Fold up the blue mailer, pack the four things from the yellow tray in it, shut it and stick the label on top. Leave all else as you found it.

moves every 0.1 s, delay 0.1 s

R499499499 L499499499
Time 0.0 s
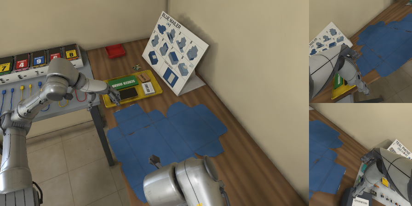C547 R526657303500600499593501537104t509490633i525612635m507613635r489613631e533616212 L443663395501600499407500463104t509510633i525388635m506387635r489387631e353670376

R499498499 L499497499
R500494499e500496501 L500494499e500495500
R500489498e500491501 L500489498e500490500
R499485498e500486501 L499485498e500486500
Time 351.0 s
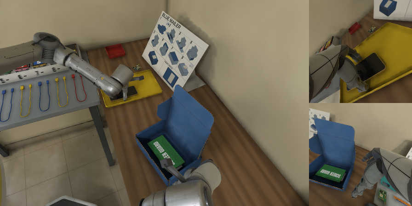C547 R524651317477591535586501552074t509490633i516612634m507547580r489544571e493609198 L455693448498600501538502408085t510501634i526400636m506400635r489457571e381620440

Lt501496500i500505500m500505500
Lm500505500
Lt501496500i500505500m500505500
Lt501495500i500505500m500505500
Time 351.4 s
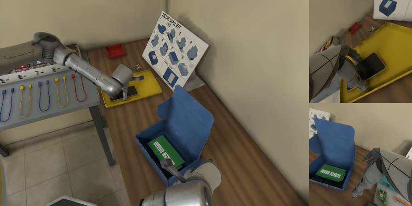C547 R524651317477591535586501552074t509490633i516612634m507547580r489544571e493609198 L455693448498600501538502408077t511498634i525404635m506405635r489457571e381620440

Li500505500m500505500
Lt501495500i500505500m500505500
Lt500499500i500505500m501500500
Lt500495500i500501500m500501500
Lt500491501i500502500m500502500r500500497
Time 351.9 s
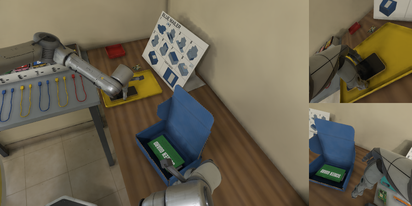C547 R524651317477591535586501552074t509490633i516612634m507547580r489544571e493609198 L455693448498600501538502408070t511495634i526410636m507409635r489457571e381620440

L499500499t501490501m500503500
Lt501490500i500503500m500504500r500500497
Lt500491500r500500497
Lt500492500r500500497
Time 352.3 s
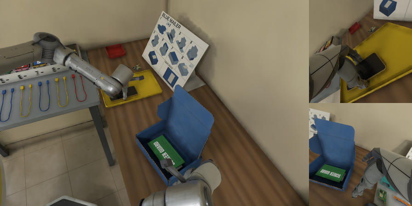C547 R524651317477591535586501552074t509490633i516612634m507547580r489544571e493609198 L455693448498600501538502408069t511494634i526409636m507409636r489457567e381620440

Lt500492500m500504499r500500497
Lt500492500r500499497
hold
L499501500
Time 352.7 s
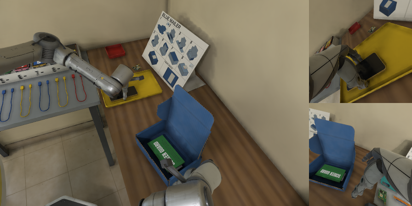C547 R524651317477591535586501552074t509490633i516612634m507547580r489544571e493609198 L455693448498600501538502408069t511494634i526409636m507409635r489455563e381620440

L499502500t500492500r500499498
L499503500
hold
L499500500
L499497500
L499494500
L499491500
